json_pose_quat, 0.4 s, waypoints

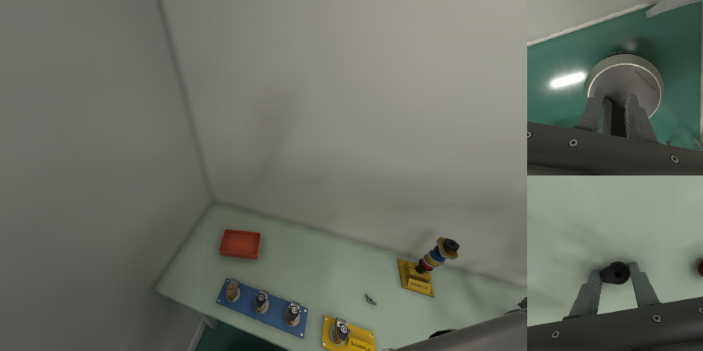R 101 -805 12, 0 0 -100, -98 -21 0, 37. L 189 260 18, 0 0 -100, 50 -87 0, 30. Base. Camera 132 -18 748, 73 -15 -67, -21 -98 0
{"right": {"position": [0.101, -0.805, 0.012], "rotation": [0.001, -0.776, 0.630, 0.002], "gripper": 0.037}, "left": {"position": [0.189, 0.260, 0.018], "rotation": [0.001, -0.966, -0.259, 0.000], "gripper": 0.030}, "base": [0.000, 0.000, 0.000]}

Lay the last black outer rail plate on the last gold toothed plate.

{"right": {"position": [0.100, -0.806, 0.013], "rotation": [-0.001, -0.777, 0.630, 0.001], "gripper": 0.026}}
